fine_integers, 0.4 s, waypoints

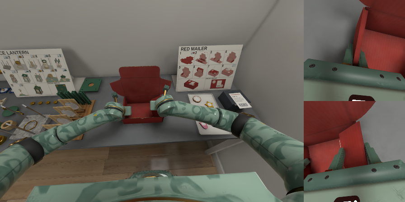R 499 -61 71, 59 4 -81, 0 -100 -5, 52. L 497 147 26, 55 0 -84, 0 -100 -1, 9. Base. Head -3 53. Camera 157 -4 571, 60 -3 -80, -5 -100 0
49852,-6094,7148,-29369,222,-9604,5219,49723,14734,2643,-30043,48,-8997,894,0,0,0,-518,9301

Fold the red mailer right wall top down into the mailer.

49773,-6915,4266,-29795,235,-9695,2260,49822,14711,2260,-29897,-51,-9455,0,0,-5,-2,-517,9305
